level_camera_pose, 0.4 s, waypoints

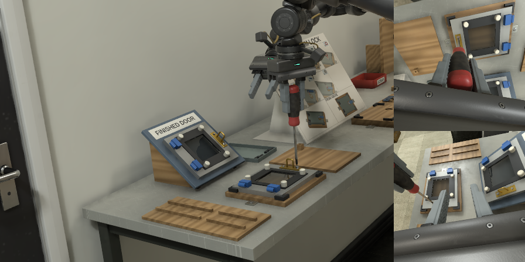R 128 366 1625, -45 54 -71, -85 0 53, 38. L 194 379 1498, -3 100 -1, -89 -3 -46, 30. Base. Camera 560, -3 27 96, 99 11 0
R532592656455554429415500553038 L549595625497600499411497454030 B500500500

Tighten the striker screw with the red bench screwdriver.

L549597624498600499428497430000
